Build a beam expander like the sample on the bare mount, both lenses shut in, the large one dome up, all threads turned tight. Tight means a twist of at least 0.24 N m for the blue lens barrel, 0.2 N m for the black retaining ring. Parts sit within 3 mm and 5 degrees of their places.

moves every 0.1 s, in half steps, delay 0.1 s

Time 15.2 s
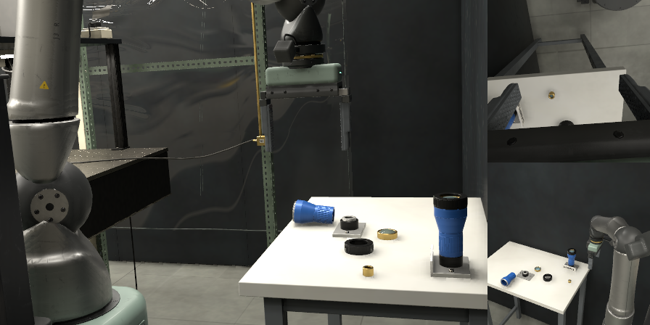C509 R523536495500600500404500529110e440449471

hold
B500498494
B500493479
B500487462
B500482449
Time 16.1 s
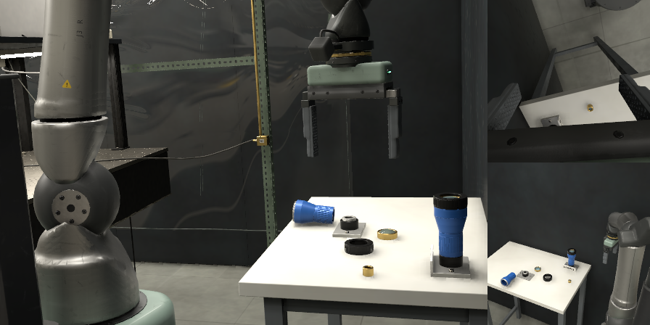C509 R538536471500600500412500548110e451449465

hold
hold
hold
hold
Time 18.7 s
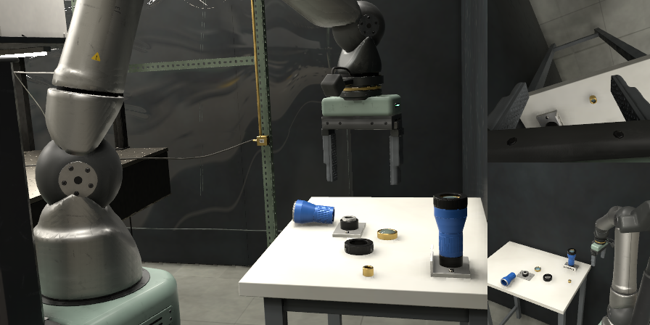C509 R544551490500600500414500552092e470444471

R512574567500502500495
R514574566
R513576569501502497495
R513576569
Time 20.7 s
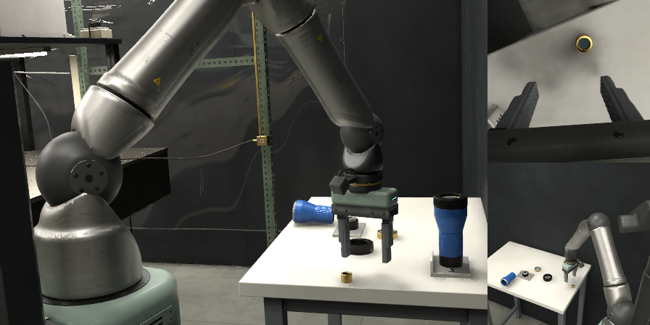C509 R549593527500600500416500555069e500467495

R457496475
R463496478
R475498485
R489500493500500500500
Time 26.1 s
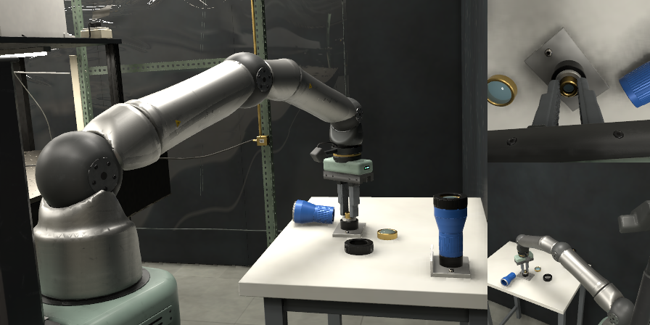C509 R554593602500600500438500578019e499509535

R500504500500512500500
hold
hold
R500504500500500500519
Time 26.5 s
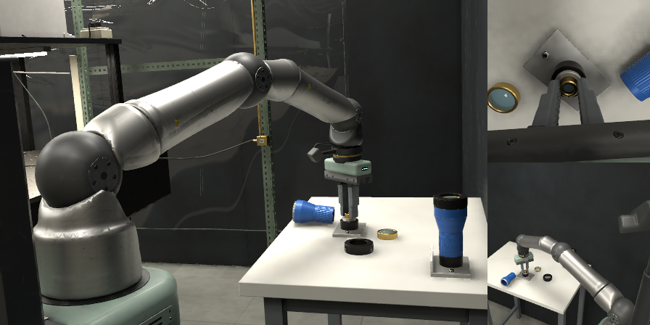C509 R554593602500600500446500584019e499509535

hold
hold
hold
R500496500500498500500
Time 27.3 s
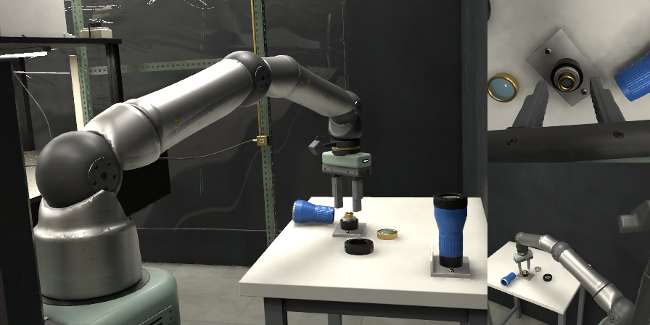C509 R553588603499600498433501575050e499508535

R460496526487414501500
R462496525486412499510
R464496529486412497500
R464498529488412496511
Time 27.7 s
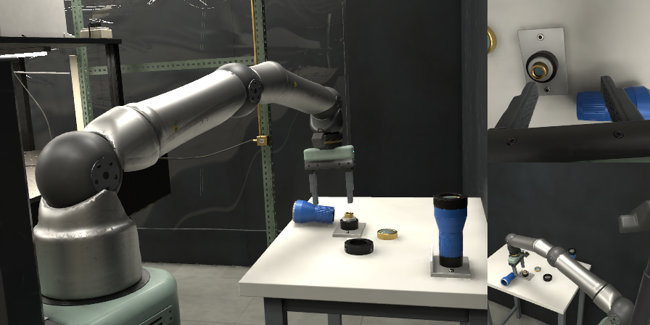C509 R545586608503599489402505518070e495513540

R464496529489412493500
R465496531489412490510
R464496533491412489500
R467496534494414490510
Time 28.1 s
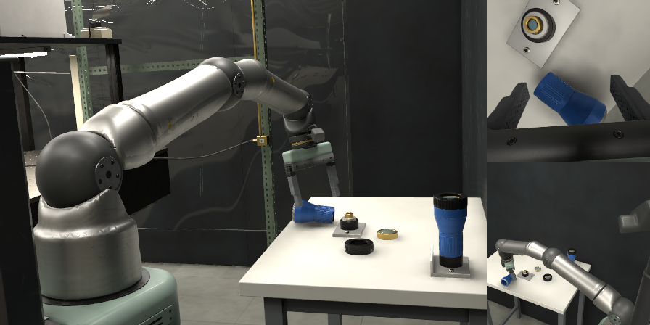C509 R537586615518598487413510452091e487510544

R467496534497416488500
R466496532498420489504
R472496526499436491500
R483498518500456493500
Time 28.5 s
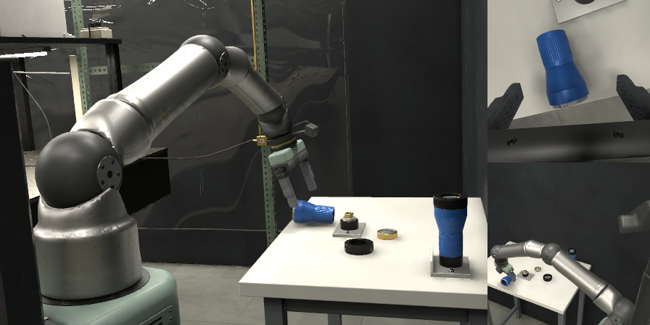C509 R530585622530595500458514410105e481500543

R490500511501478497500
R496498505502494499500
R500500500
R502500499500500500500
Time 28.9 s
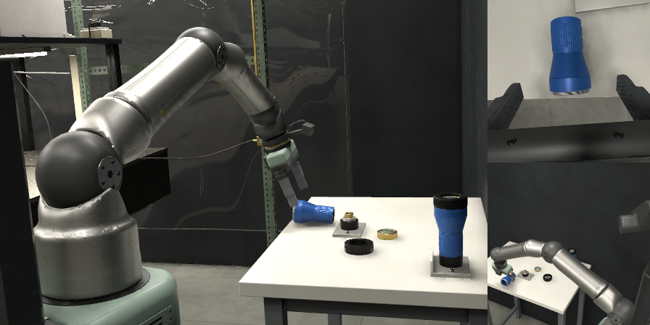C509 R528585624532594505472515405105e480496542

hold
hold
R501516502
R500534504
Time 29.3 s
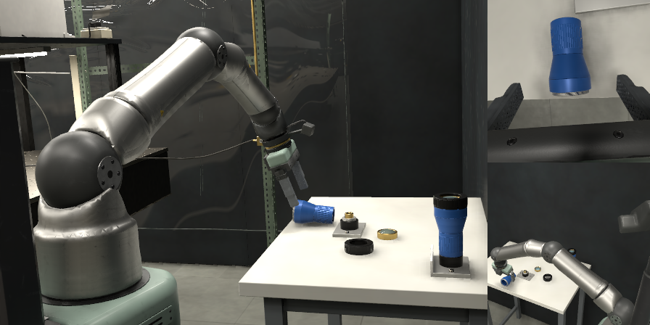C509 R528585624532594505472515405105e480496542

R502544508
R502542508
R501538506
R500530504
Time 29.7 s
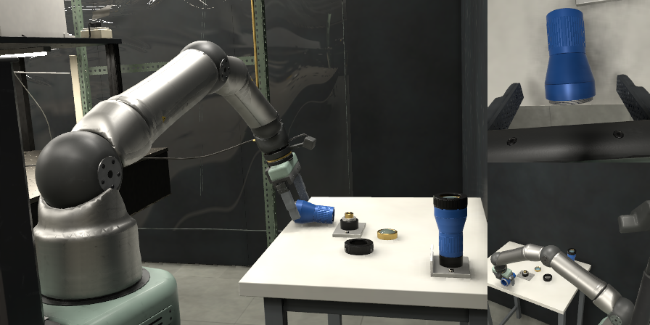C509 R529594626532595505472515405105e480502544

R499516503
hold
R500500500
hold
R500500500500500500460
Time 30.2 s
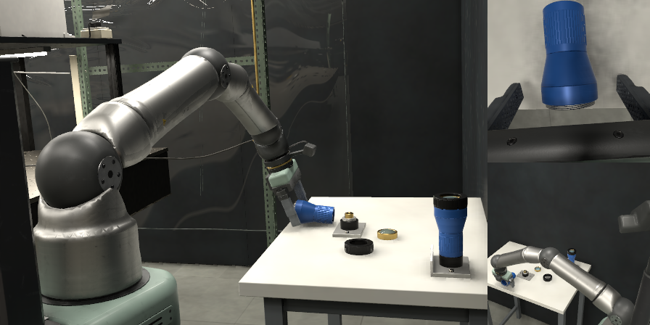C509 R529597626532594505472515405105e481505545

R500500500500500500460
R500500500500500500460
R500500500500500500460
R500500500500500500460
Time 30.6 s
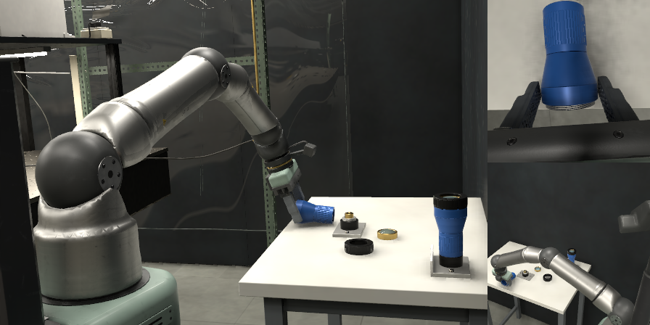C509 R529597626532594505472515405057e481505545

R500500500500500500490
R500496500501502502490
R497474502506508513490
R496448500508514525500
R505436490514522538500
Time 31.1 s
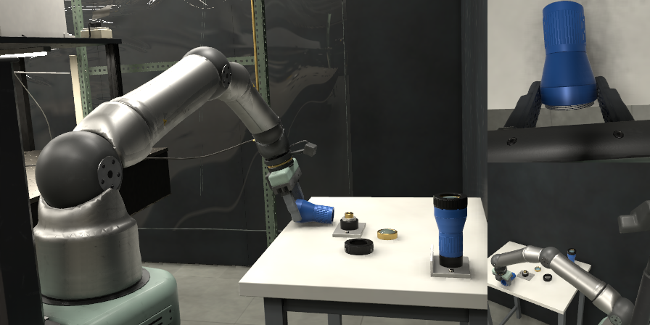C509 R528595626528596506469515406057e482504544

R512438481520528549500
R526448473524530551500
R533464466528530551500
R537470464532530549500
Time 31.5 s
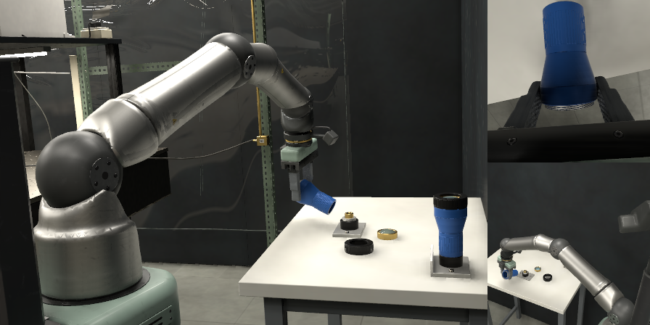C509 R531583623498599517447513416057e495499534

R540468462533530548500
R541468464537530546500
R542470465540532544500
R544466464541532541500
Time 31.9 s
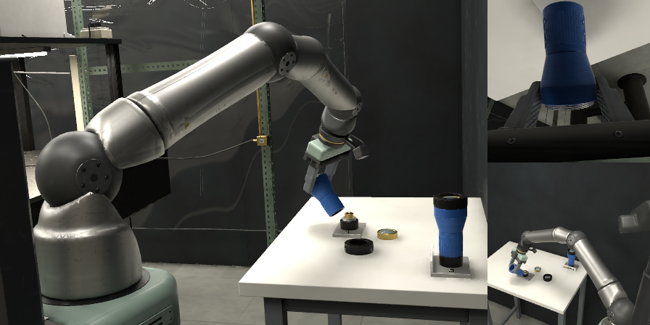C509 R539577615472585544425509434057e512497515

R547466465544530539500
R548464467547530535500
R545468466544528530500
R533488473531520521500
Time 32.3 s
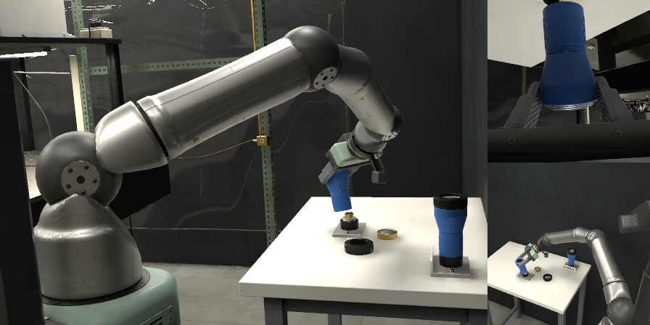C509 R549570608465556575410504456057e526502492

R520510486519512512500
R507512496
hold
hold
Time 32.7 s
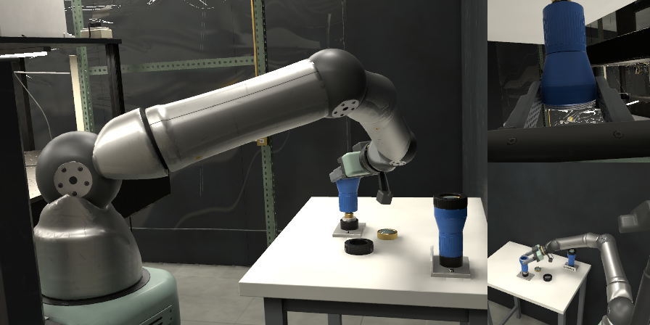C509 R554570604469540586406500466057e532510481

R500500500
R500502500501500502500
R500508500
R500514500
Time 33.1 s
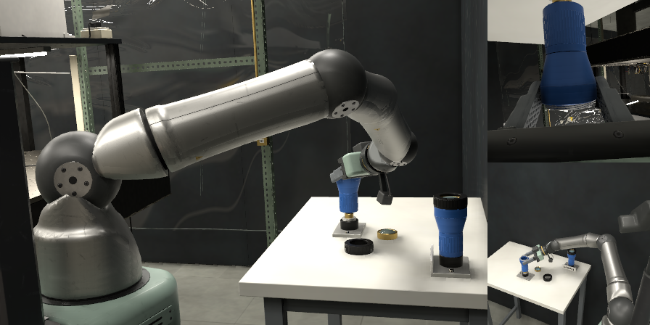C509 R554570604468540586406500466057e532510481

R500516500
R500514500
R500510500500510500500
R502504499500518500500
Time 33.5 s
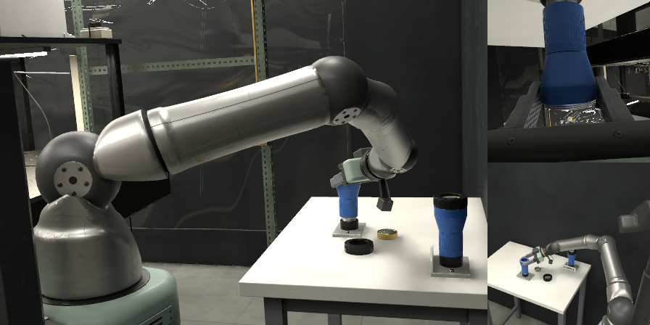C509 R554573604468539586406500466057e532513481

R502502499500522500500
R502504499500522500500
R500504500500520500500
R502504499500520500500
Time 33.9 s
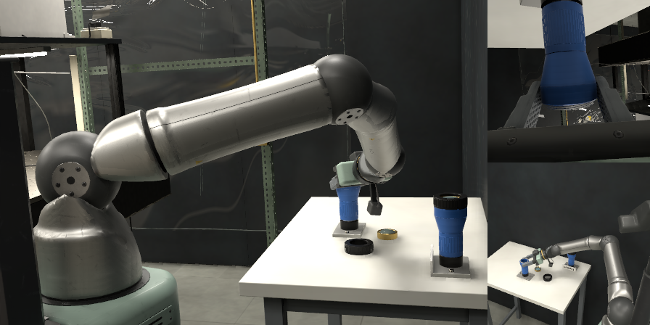C509 R554574604482539590402500481057e533512476

R502504499
hold
R502504499500500500500
hold
R502506499499500498523
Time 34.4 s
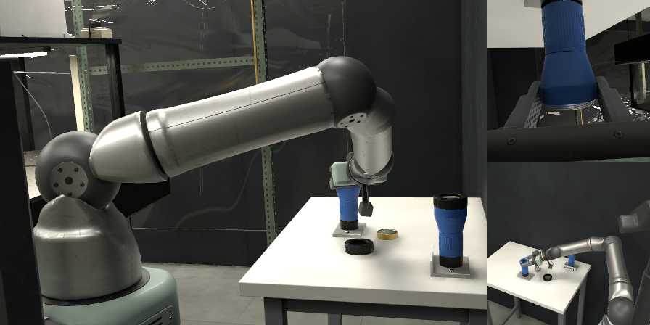C509 R554574604490539592401500490057e534513473

hold
R500502500500500500500
hold
R498500501498500501500
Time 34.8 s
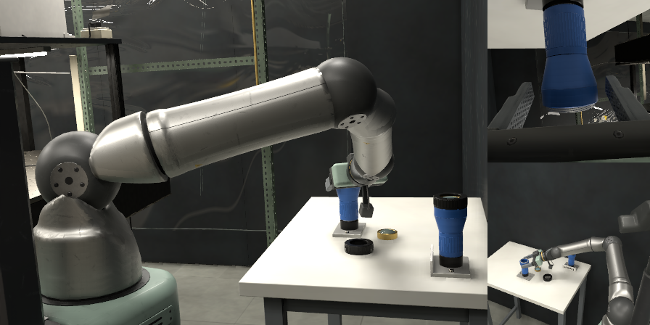C509 R554575604491539591401500490080e534513473

R498502501486496499500
R497502499472492496500
R497502499458484493500
R501502497450476490500
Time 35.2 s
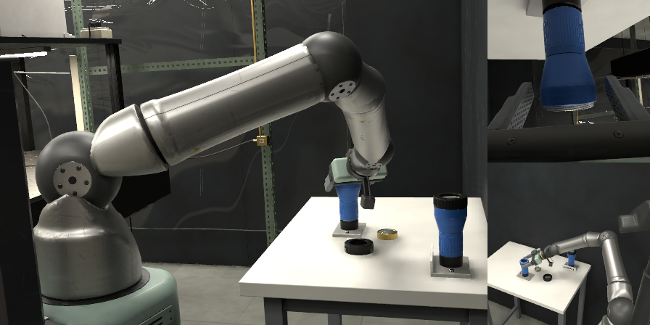C509 R554575604489549586401500487080e530504480

R501496497447466485500
R500496496447458483500
R500498496452450478500
R499502494455442476500
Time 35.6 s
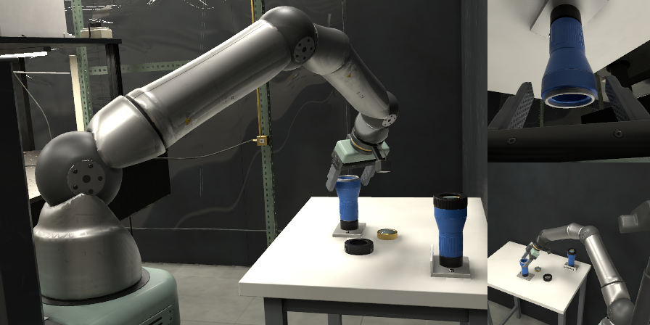C509 R554575603476581553409501458080e517492504

R499502494461438474500
R500504496466434471500
R501504495474428469500
R502502496479424468494
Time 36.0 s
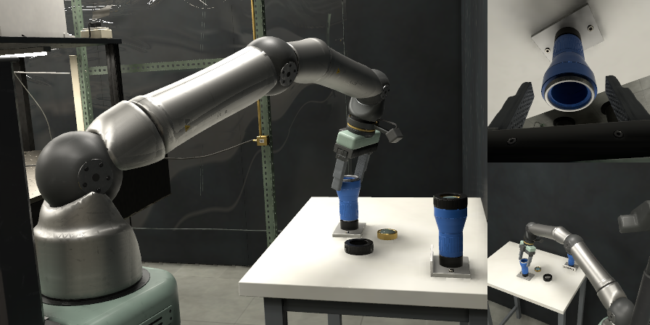C509 R554575602479596518439501421080e510503521

R502502496487420471500
R502502499492414475500
R503500498497410479500
R501502502501410486500
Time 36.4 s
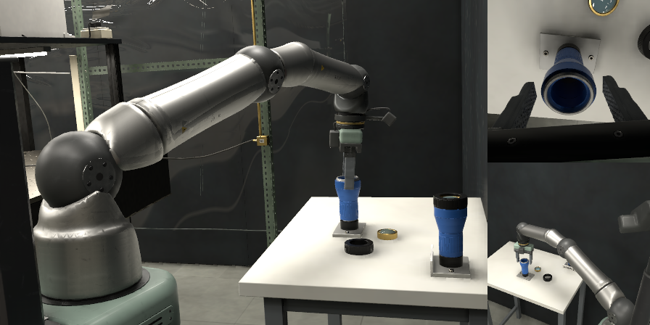C509 R554574602494600500498500400074e505506529

R500500500502408492500
R500498500501412497497
R500500500500430500500
R500502500500452500500
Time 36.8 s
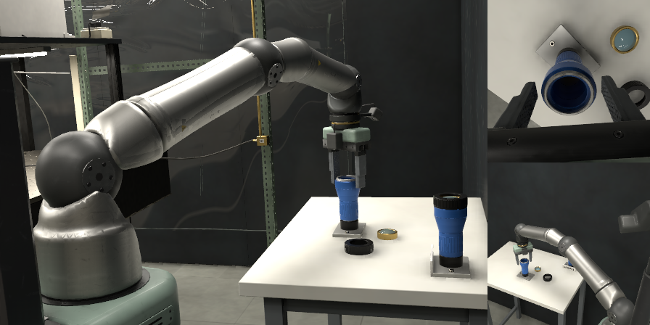C509 R554574602500600500561500420071e504503528

R502500499500474500500
R500500500
hold
hold
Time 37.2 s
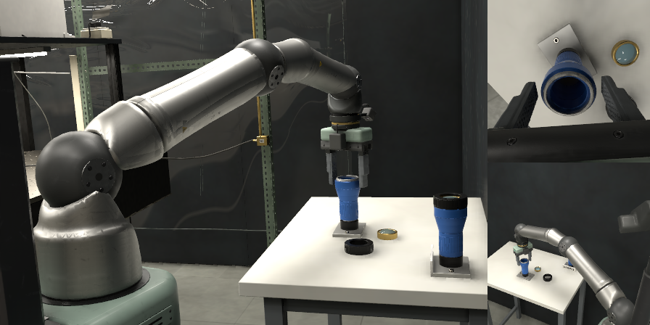C509 R554575602500600500573500432071e505503527

hold
hold
R500500500500500500479
hold
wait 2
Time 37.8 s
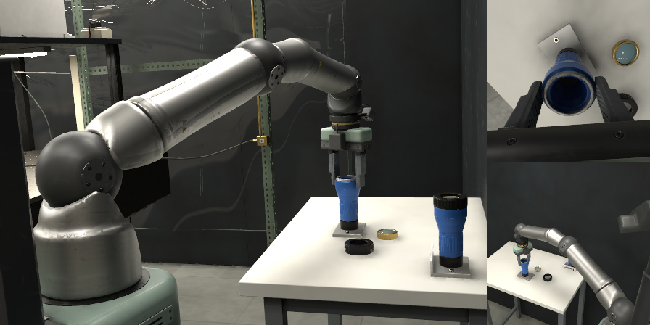C509 R554575602500600500573500432057e505503527

R500500500500506500500
R500502500500518500492
R500502500500542500500
R500502500500576500500
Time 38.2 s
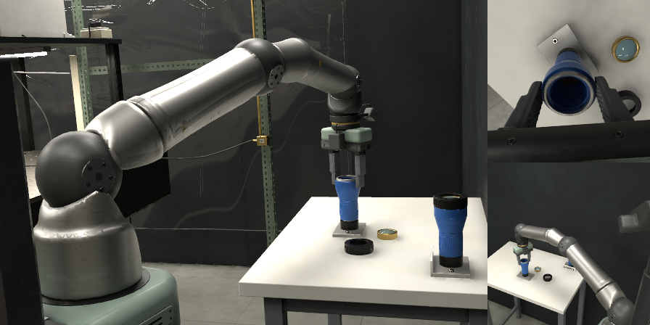C509 R554575602500600500566500424057e505503527

R500502500500600500500
R500502500500606500500
R500502500500606500500
R500502500500608500500
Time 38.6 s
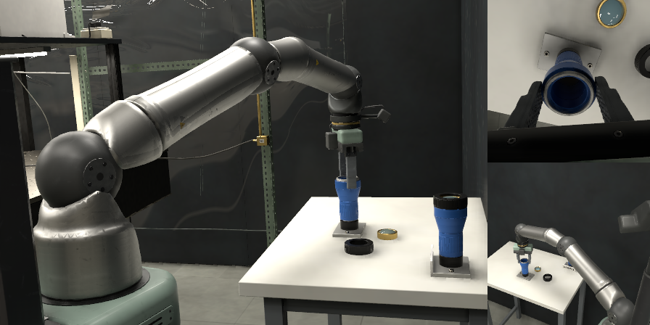C509 R554575602500600500498500400057e503502529

R500502500500606500500
R501502502499606498500
R501502502499606498500
R501502502500608500500
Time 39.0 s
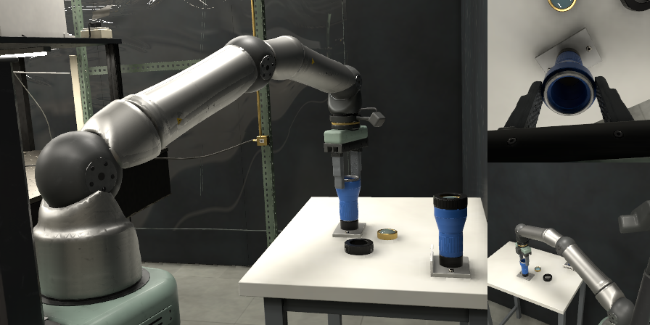C509 R554575602500600500426500433057e501502530

R501502502500606500500
R501502502500606500500
R501502502500606500500
R501502502500608500500
